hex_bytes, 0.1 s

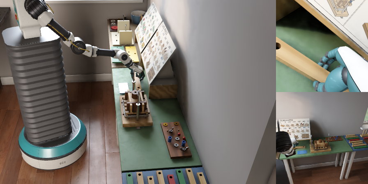R 30 1178 1868, 0 100 0, 100 0 9, 32, tips 15 23 124, 24 70 126, 7 70 125, -10 40 60, -21 40 54. Base. Camera 1195, 2 57 82, 100 -3 0

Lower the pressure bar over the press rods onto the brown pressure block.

80A7FA800800800800D3880080080080080080080080080080280C7E87FC80E7EA800800800
